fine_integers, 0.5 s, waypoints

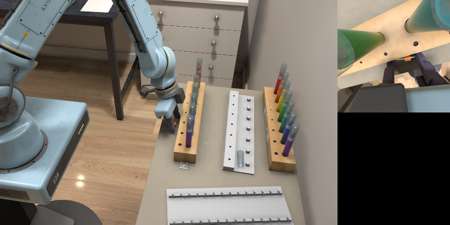R 464 216 21, 30 -5 -95, -15 -99 0, 44. Camera 546 -500 684, -11 74 -67, 99 15 1
46365,21584,2120,30715,-2337,4789,4375

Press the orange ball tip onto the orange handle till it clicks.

44885,23644,12158,30210,-2636,2546,3409
